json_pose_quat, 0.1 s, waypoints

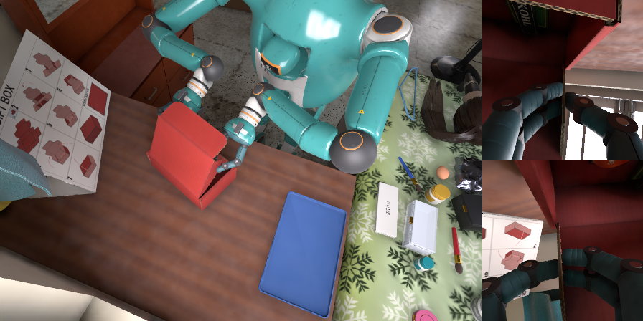R 519 -137 128, 89 -2 -45, 5 100 4, 0, tips 0 -9 129, 12 5 130, -12 5 130. L 505 60 131, 89 5 -45, -9 99 -6, 0, tips 0 8 145, 12 -6 146, -12 -6 146. Base. Camera 782 309 796, -43 -27 -86, -62 78 6
{"right": {"position": [0.519, -0.137, 0.128], "rotation": [0.522, 0.031, 0.852, 0.005], "gripper": 0.000, "thumb": [0.000, -0.009, 0.129], "index": [0.012, 0.005, 0.130], "middle": [-0.012, 0.005, 0.130]}, "left": {"position": [0.505, 0.060, 0.131], "rotation": [0.523, -0.053, 0.850, -0.001], "gripper": 0.000, "thumb": [0.000, 0.008, 0.145], "index": [0.012, -0.006, 0.146], "middle": [-0.012, -0.006, 0.146]}, "base": [0.000, 0.000, 0.000]}

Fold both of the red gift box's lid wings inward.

{"right": {"position": [0.512, -0.141, 0.116], "rotation": [0.573, 0.005, 0.819, 0.007], "gripper": 0.001, "thumb": [0.000, 0.007, 0.117], "index": [0.012, -0.010, 0.121], "middle": [-0.012, -0.008, 0.121]}, "left": {"position": [0.499, 0.062, 0.120], "rotation": [0.577, -0.030, 0.816, -0.002], "thumb": [0.000, -0.021, 0.126], "index": [0.012, 0.017, 0.133], "middle": [-0.012, 0.017, 0.133]}, "base": [0.000, 0.000, -0.001]}
